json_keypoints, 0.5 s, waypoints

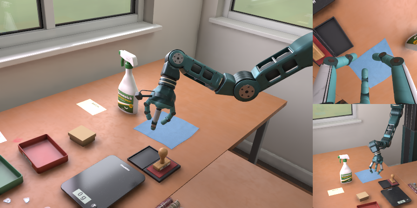R 486 378 97, 21 1 -98, 50 -86 10, 45, tips 0 -31 152, 26 15 152, -27 16 152. Camera -121 1094 703, 56 -66 -49, -73 -68 7
{"arm": {"points": [461.1, 376.4, 213.9, 469.8, 405.7, 93.3, 502.7, 349.7, 99.8], "thumb": [0.0, -31.1, 152.2], "index": [26.3, 15.2, 152.1], "middle": [-27.1, 15.6, 152.5]}}

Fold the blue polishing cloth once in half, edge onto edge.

{"arm": {"points": [492.4, 346.5, 148.0, 505.5, 376.1, 27.9, 540.8, 321.4, 36.2], "thumb": [0.0, -30.5, 152.1], "index": [26.8, 15.0, 152.2], "middle": [-27.1, 15.8, 152.4]}}
